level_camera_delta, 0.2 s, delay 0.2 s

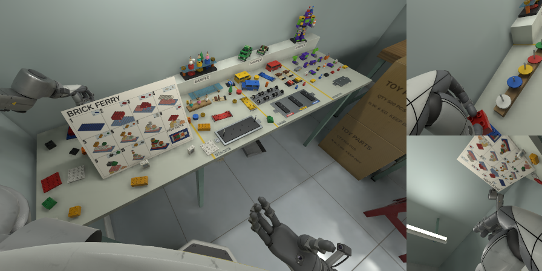R 166 367 73, -26 -95 18, -75 31 58, 104, tips 9 -10 133, 25 112 135, 7 113 135, -11 113 131. L -506 566 588, 15 99 -5, -9 -4 -100, 6, tips 17 -34 122, 18 -65 124, 7 -49 68, -11 -46 60. Base. Camera 700, 0 80 61, 100 0 0

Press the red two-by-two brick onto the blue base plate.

R500500500t500500500i500500500m500500500r500500500 L487565507504457501494t499494498i501506497m500500501r500500500 B500500500
